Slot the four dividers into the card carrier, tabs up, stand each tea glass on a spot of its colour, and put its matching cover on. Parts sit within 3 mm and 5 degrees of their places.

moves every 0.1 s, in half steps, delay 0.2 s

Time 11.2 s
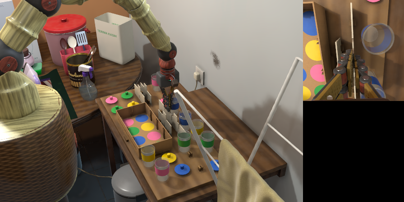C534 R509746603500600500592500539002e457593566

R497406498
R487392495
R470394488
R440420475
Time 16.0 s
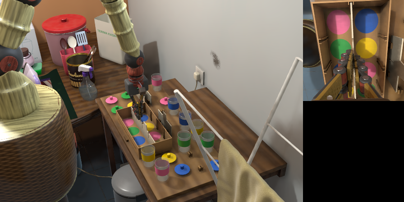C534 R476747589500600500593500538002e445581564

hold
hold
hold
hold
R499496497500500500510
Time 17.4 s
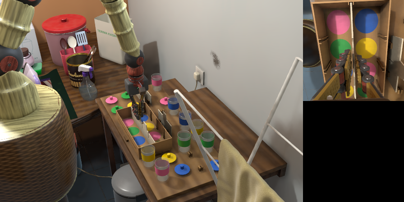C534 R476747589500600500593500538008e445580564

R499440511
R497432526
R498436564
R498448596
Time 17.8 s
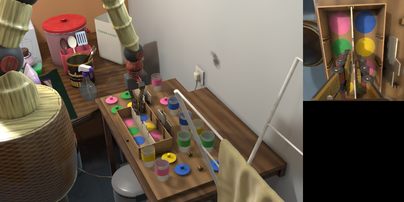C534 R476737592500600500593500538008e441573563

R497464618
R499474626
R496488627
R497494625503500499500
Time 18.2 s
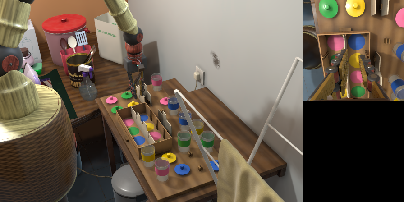C534 R475729614500600499593500538022e435573572

R496504620
R497508614
R496518592
R498520572
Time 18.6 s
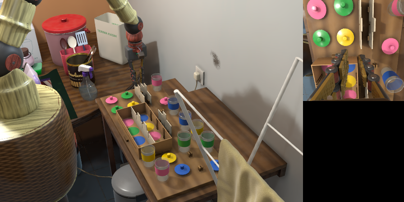C534 R475731642500600499593500538022e432582584

R498522545
R499518522
R499510506
hold
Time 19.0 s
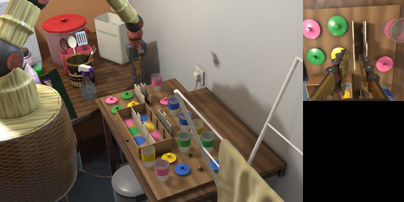C534 R475736651500600500593500538022e432590590

hold
hold
hold
R498510499
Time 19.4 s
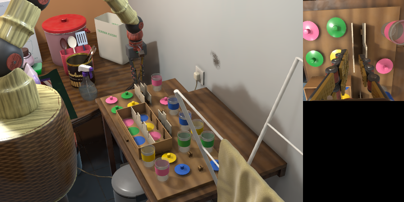C534 R475736651500600500593500538022e432590590

R497526498
R498544496
R498548496
R499540497
R498524496
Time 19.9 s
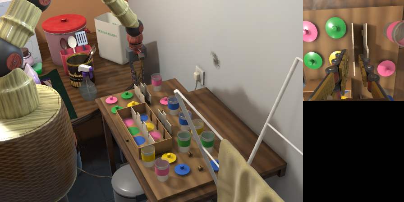C534 R475744651500600500593500538022e434596592

R499508497
hold
R498496499
R498496499500500500478
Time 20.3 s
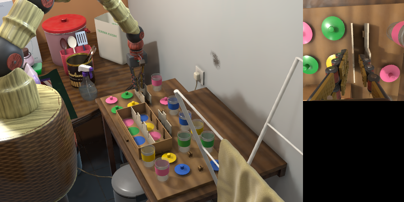C534 R475748651500600500593500538022e434599593

hold
hold
hold
R498496496
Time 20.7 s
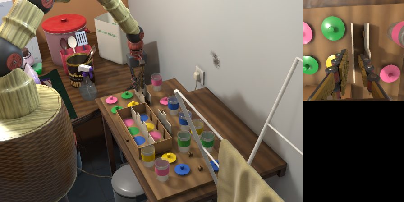C534 R475748651500600500593500538022e434599593

hold
hold
hold
hold
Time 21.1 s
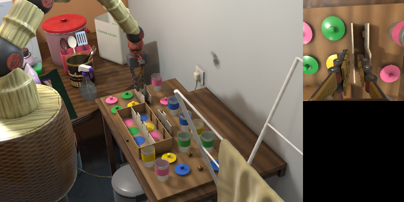C534 R474748651500600500593500538009e434599593

hold
hold
hold
hold
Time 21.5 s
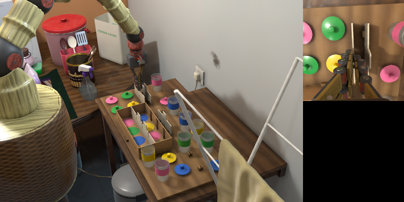C534 R474748651500600500593500538002e434599593

hold
R499478497
R499458495
R501428482500506500500
R502414460500512500500
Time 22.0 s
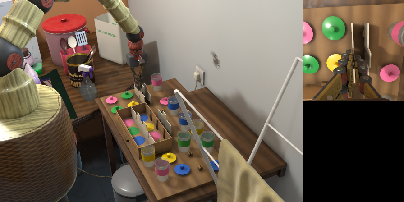C534 R475743651500600500593499538002e434596592

R508406429500524500500
R511414400499538502500
R516428380499554502500
R517444369497568501500
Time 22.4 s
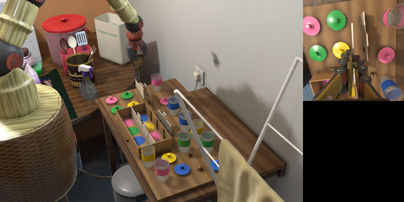C534 R476728639501600501597499523002e432579582

R517462365497578501500
R517474362497584501500
R516482359497586501500
R517490358497588501500
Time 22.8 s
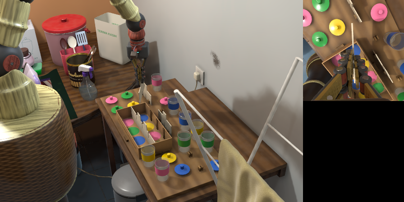C534 R480719609501600501594500465002e434566567

R517498358497586501500
R516506359499580502500
R516514367497568501500
R515524377497556501500
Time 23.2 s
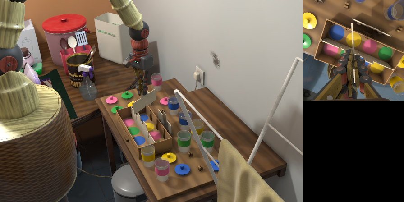C534 R484719581500600501560501420002e437561552

R509536404497538501500
R506542434498524499500
R501542466
R501534487
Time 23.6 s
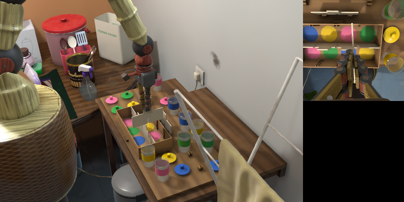C534 R486725565500600501540501408002e443563543

R499518497
hold
hold
hold
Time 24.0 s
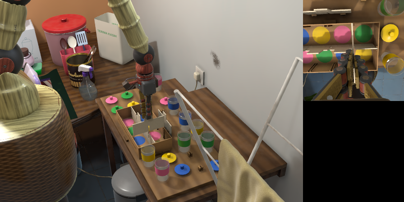C534 R487730564500600500538500408002e446567544

hold
R499498497
R498500496
R495504497
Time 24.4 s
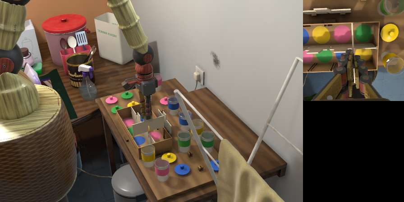C534 R487730564500600500538500408002e446567544

R495508497
R498508496
R499508497
R499508497
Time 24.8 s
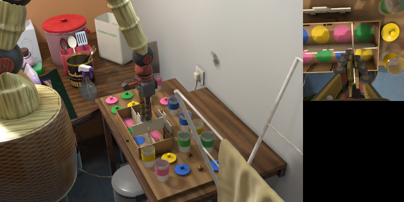C534 R486733563500600500538500408002e447568544

R498510499
R499510497
R498510496
R498508496
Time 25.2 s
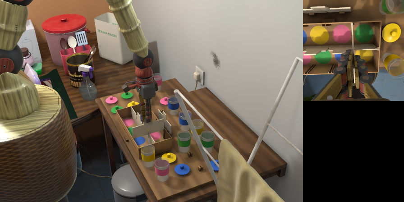C534 R486735563500600500538500408002e448570545

R498508499
R498508499
R499510497
R499510497
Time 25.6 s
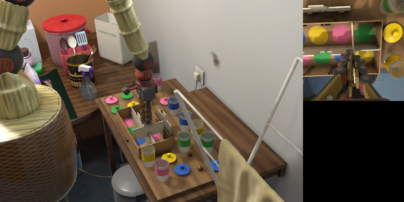C534 R486738563500600500538500408002e449572545

R499510497
R497510498
R497508498
R498508496
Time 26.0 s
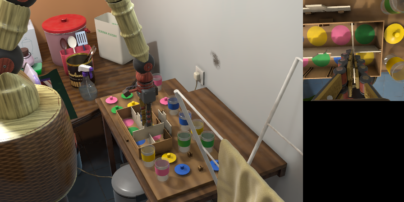C534 R486740563500600500538500408002e450574546

R499508497
R499510497
R499510497
R499510497
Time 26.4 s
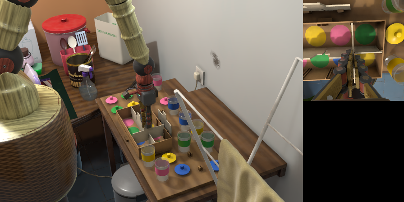C534 R486742563500600500538500408002e451576547

R498508499
R498508499
R497508498
R498510496
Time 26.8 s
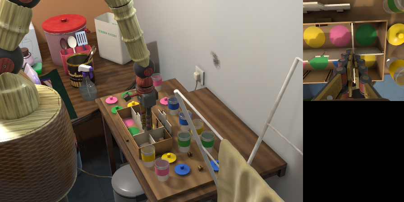C534 R486745563500600500538500408002e452578547

R499510497
R499508497
hold
R499496497
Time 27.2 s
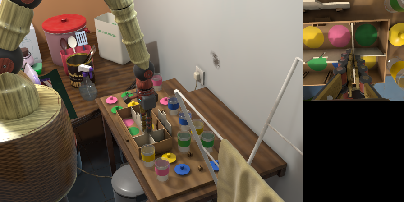C534 R486747563500600500538500408002e453580547

hold
hold
hold
hold
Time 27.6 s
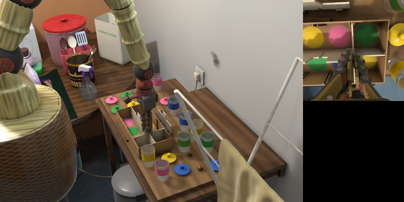C534 R486747563500600500538500408002e453580547

hold
R498498499500500500510
R498496499500500500503
hold
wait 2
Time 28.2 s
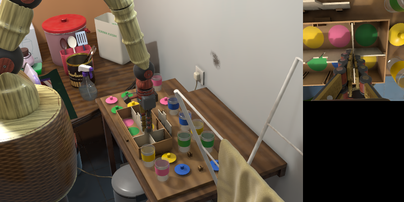C534 R486747563500600500538500408011e453579548

hold
hold
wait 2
R499482497
R500464500500502500514
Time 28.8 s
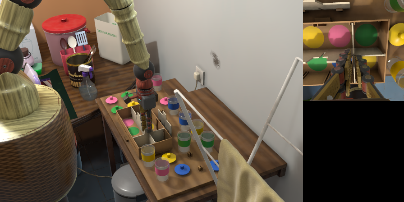C534 R486747563500600500538500408008e453579548

R499444513501504498500
R496438532500510500500
R494440566500524500500
R495452596499538502500
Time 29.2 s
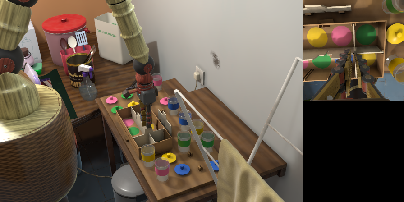C534 R486738566501600500535500406008e449572547

R497464618500554500500
R496474627500564500500
R494482628502572501500
R494486628502578501500
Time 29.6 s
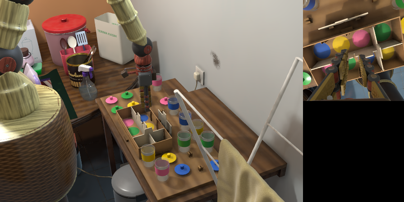C534 R485730592501600499495499400022e442570558

R494492628503580499500
R493496629503582499500
R493500629503580499500
R495502629503576499500
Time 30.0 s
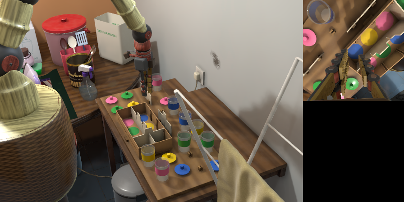C534 R484729615500600499449499414022e439576572

R494508623503568499500
R493512616504558500500
R494514598503544499500
R496516576503530499500
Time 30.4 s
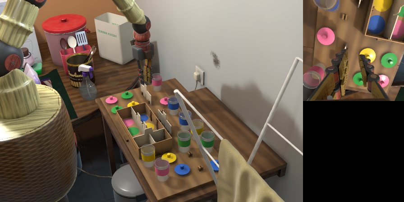C534 R483731641500600499415500448022e436586584

R496518548503518499500
R499518525503510499500
R499510509503504499500
hold
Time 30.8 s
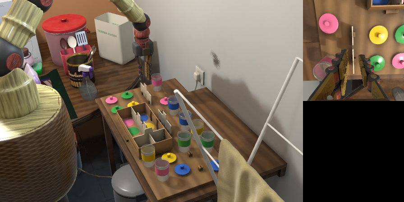C534 R483736654500600500408500462022e436594591

hold
hold
hold
R497510498
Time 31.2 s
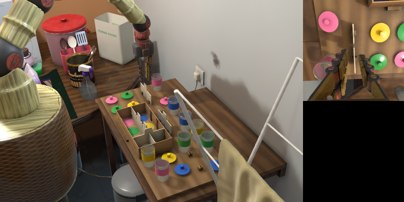C534 R483736654500600500408500462022e436595591

R497526498
R497544498
R498548499
R498540499
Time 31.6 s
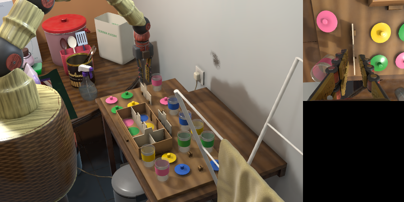C534 R482741654500600500408500462022e437599592

R497524498
R498508499
R498500496
hold
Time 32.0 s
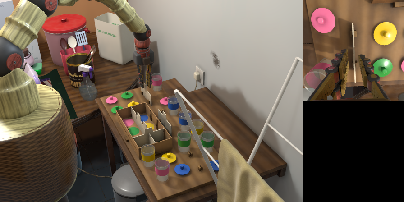C534 R482748654500600500408500462022e437604593

R499496497503500499478
R499496497
R499496497500500500500
hold
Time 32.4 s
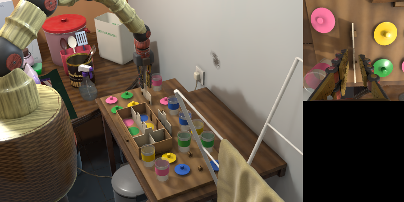C534 R482748654500600501408501462022e438604593

hold
hold
hold
hold
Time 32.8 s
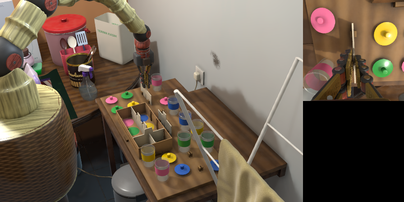C534 R482748654500600501408501462003e438604593

hold
hold
hold
hold
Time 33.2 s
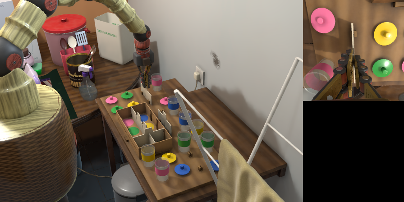C534 R482748654500600501408500462002e438604593

R498480496
R497462494
R498438480500494500500
R496426459500484500500
R497422429500468500500
R495426405499452502500
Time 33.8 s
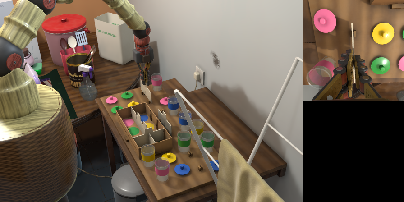C534 R482740652501600501409501459002e436594590

R492438385497436501500
R493450379497424501500
R494464377497416501500
R493472379497412501500
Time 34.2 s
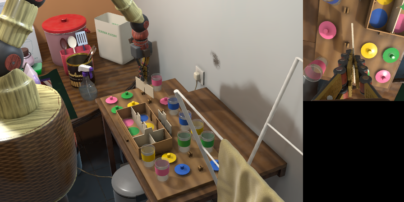C534 R481726633501600502429502430002e435576577

R492478380497410501500
R492484378497412501500
R493490376497416501500
R493498379498424499500
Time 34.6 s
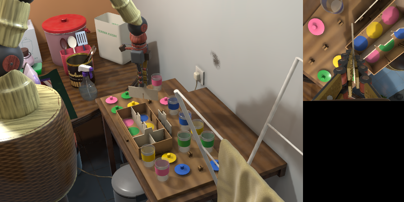C534 R480721606500600502490502401002e435566564

R494506393498440499500
R494514414498458499500
R496526442497476501500
R497534468498488499500
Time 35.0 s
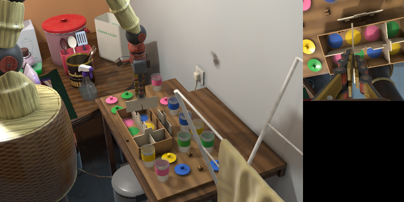C534 R479723585500600501533501406002e437563553

R498534487
R499528495
R499514497500500500500
hold
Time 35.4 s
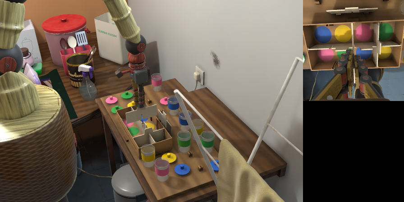C534 R479730581500600500538500407002e440567554

hold
hold
hold
hold
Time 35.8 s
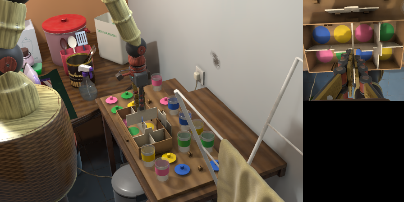C534 R479730581500600500538500407002e440567554

R497500498
R498504496
R498508496
R499508497
R499508497
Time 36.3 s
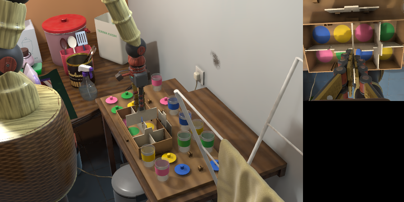C534 R479732581500600500538500407002e441568554

R499508497
R498510496
R497510498
R498508499
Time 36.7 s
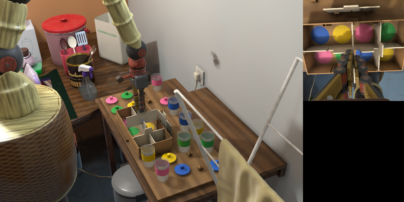C534 R479734581500600500538500407002e442570555

R498508499
R499508497
R498510496
R499508497
